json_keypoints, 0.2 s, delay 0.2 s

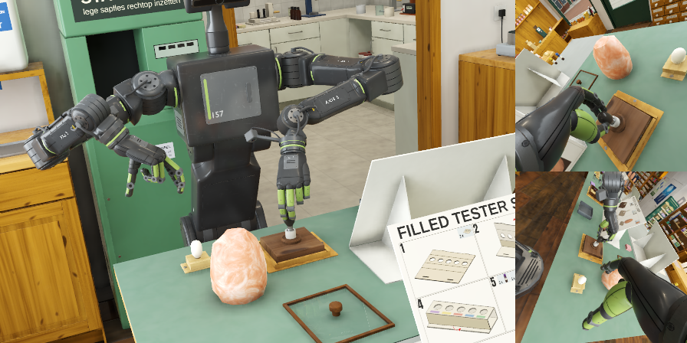R 411 -291 205, 0 0 -100, 32 95 1, 96, tips 16 -12 123, 24 105 124, 6 106 125, -10 40 66, -21 39 60. L 473 5 103, 0 0 -100, -90 44 0, 17, tips 15 -32 123, 23 -65 125, 5 -64 124, -10 -41 57, -21 -41 52. Base. Camera 1752 -447 676, -91 27 -32, 32 94 -10
{"right": {"points": [410.2, -291.1, 325.1, 391.9, -345.5, 204.8, 429.3, -235.7, 205.4], "thumb": [15.5, -12.3, 123.0], "index": [23.5, 105.2, 124.5], "middle": [6.3, 106.3, 125.0], "ring": [-9.7, 40.2, 66.3], "little": [-21.3, 38.6, 59.9]}, "left": {"points": [473.4, 5.5, 222.9, 456.3, 13.6, 102.9, 489.8, -2.9, 102.8], "thumb": [14.9, -32.2, 123.3], "index": [23.4, -65.5, 125.0], "middle": [5.2, -63.6, 124.3], "ring": [-9.9, -40.9, 56.9], "little": [-21.5, -40.8, 51.6]}, "base": [0.0, 0.0, 0.000]}

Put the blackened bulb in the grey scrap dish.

{"right": {"points": [410.3, -291.6, 324.9, 392.0, -345.9, 204.6, 429.4, -236.1, 205.3], "thumb": [15.4, -12.6, 123.0], "index": [24.2, 105.6, 124.4], "middle": [6.4, 106.7, 124.8], "ring": [-9.7, 40.3, 66.2], "little": [-21.1, 39.2, 59.6]}, "left": {"points": [474.8, 3.8, 223.1, 464.8, -1.4, 103.1, 485.0, 7.8, 103.1], "thumb": [17.9, -54.8, 114.3], "index": [21.4, -51.6, 120.5], "middle": [5.4, -52.8, 120.3], "ring": [-9.9, -42.3, 56.0], "little": [-21.3, -41.3, 51.1]}}
